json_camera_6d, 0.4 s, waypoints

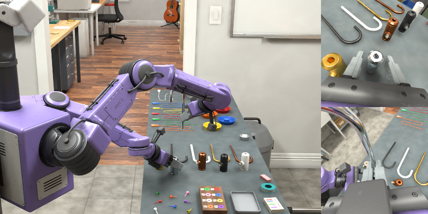R 94 37 1665, -51 36 78, 78 -20 60, 8. L 55 218 1717, 63 38 68, 63 27 -73, 50. Camera 814, 1 -94 -33
{"right": {"position": [0.094, 0.037, 1.665], "rotation": [-0.370, -0.912, 0.179, 0.779, -0.199, 0.595], "gripper": 0.008}, "left": {"position": [0.055, 0.218, 1.717], "rotation": [0.462, -0.884, 0.071, 0.625, 0.267, -0.733], "gripper": 0.050}}

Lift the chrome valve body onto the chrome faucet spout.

{"right": {"position": [0.094, 0.037, 1.665], "rotation": [-0.369, -0.912, 0.179, 0.779, -0.198, 0.595], "gripper": 0.000}, "left": {"position": [0.055, 0.216, 1.716], "rotation": [0.461, -0.884, 0.071, 0.625, 0.267, -0.733], "gripper": 0.000}}
